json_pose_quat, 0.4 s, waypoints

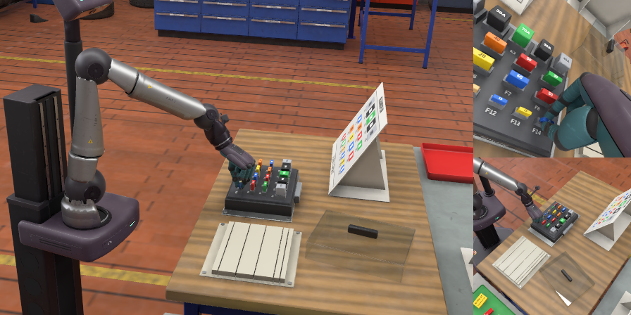R 437 260 73, -2 -1 -100, 99 12 -2, 0, tips 15 37 123, 17 51 125, 7 45 63, -10 42 56, -22 42 51. Base. Camera 1057 -1339 935, -34 85 -41, 92 38 3
{"arm": {"position": [0.437, 0.260, 0.073], "rotation": [0.005, -0.662, -0.749, 0.009], "gripper": 0.000, "thumb": [0.015, 0.037, 0.123], "index": [0.017, 0.051, 0.125], "middle": [0.007, 0.045, 0.063], "ring": [-0.010, 0.042, 0.056], "little": [-0.022, 0.042, 0.051]}, "base": [0.000, 0.000, 0.000]}

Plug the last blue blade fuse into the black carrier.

{"arm": {"position": [0.435, 0.259, 0.063], "rotation": [0.006, -0.662, -0.749, 0.012], "gripper": 0.001, "thumb": [0.019, 0.060, 0.113], "index": [0.022, 0.027, 0.112], "ring": [-0.010, 0.043, 0.056], "little": [-0.021, 0.041, 0.051]}}
